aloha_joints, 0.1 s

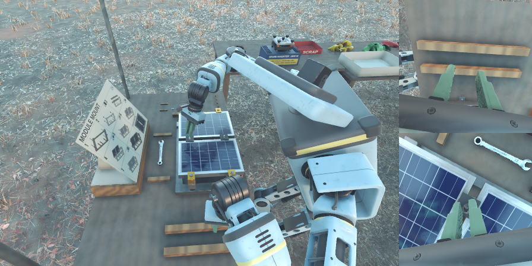R joints 133 39 -102 107 95 -66 17, 532 -119 956, 20 25 -95, 76 -64 -1, 12. L joints 99 73 -51 132 99 -108 -31, 365 331 989, 1 0 -100, 100 1 1, 34. Torso joints 385. Base. Camera 405 607 1643, 8 -72 -69, -99 -10 0
[1.720, 1.275, -0.882, 2.306, 1.729, -1.890, -0.544, 0.31, 2.327, 0.680, -1.787, 1.861, 1.658, -1.147, 0.305, 0.11, 0.385, 0.000, 0.000, 0.000]

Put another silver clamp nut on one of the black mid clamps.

[1.720, 1.275, -0.882, 2.306, 1.729, -1.889, -0.544, 0.31, 2.321, 0.675, -1.793, 1.862, 1.644, -1.146, 0.312, 0.00, 0.385, 0.000, 0.000, 0.000]
